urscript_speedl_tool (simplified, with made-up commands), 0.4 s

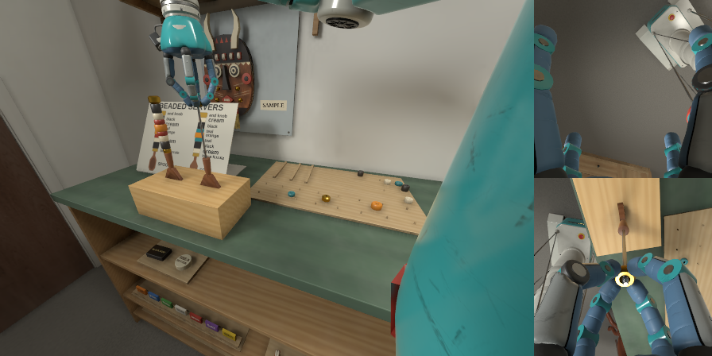R -144 16 396, 1 100 1, 97 -1 24, 13, tips 0 -12 123, 14 0 123, 0 14 123, -13 0 123. L -390 -171 37, 0 100 0, 66 0 75, 126, tips 0 73 123, 73 0 123, 0 -73 123, -73 0 123. Base. Head -49 26. Camera 1103, 0 44 90, 100 0 0

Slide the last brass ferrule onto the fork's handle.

right: speedl(in_tool([0.002, -0.002, 0.113, 0.00, 0.00, 0.00]), a=5)
right: rq_move(255)
right: set_thumb([0.000, 0.000, 0.000])
right: set_index([0.000, 0.000, 0.000])
right: set_middle([-0.002, -0.002, 0.002])
right: set_ring([0.000, 0.000, 0.000])
left: speedl(in_tool([0.000, 0.000, 0.000, 0.00, 0.00, 0.00]), a=5)
left: rq_move(0)
left: set_thumb([0.000, 0.000, 0.000])
left: set_index([0.000, 0.000, 0.000])
left: set_middle([0.000, 0.000, 0.000])
left: set_ring([0.000, 0.000, 0.000])
set_base([0.000, 0.000, 0.000])
set_head([0.00, 0.00])
